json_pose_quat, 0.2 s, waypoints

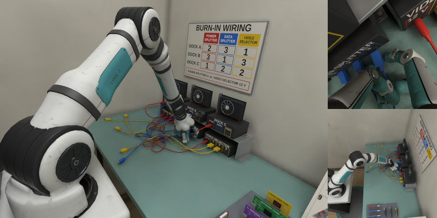R 697 276 823, 53 2 -85, -85 0 -53, 39, tips 0 28 99, 20 -6 146, 16 22 108, -16 22 108, -20 -6 146. Base. Camera 51 -343 1305, 56 75 -36, 81 -58 6
{"arm": {"position": [0.697, 0.276, 0.823], "rotation": [0.204, -0.680, 0.678, -0.189], "gripper": 0.039, "thumb": [0.000, 0.028, 0.099], "index": [0.020, -0.006, 0.146], "middle": [0.016, 0.022, 0.108], "ring": [-0.016, 0.022, 0.108], "little": [-0.020, -0.006, 0.146]}, "base": [0.000, 0.000, 0.000]}

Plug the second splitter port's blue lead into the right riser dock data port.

{"arm": {"position": [0.691, 0.276, 0.822], "rotation": [0.200, -0.678, 0.679, -0.197], "gripper": 0.038, "thumb": [0.000, 0.028, 0.100], "index": [0.019, -0.006, 0.146], "little": [-0.019, -0.006, 0.146]}}
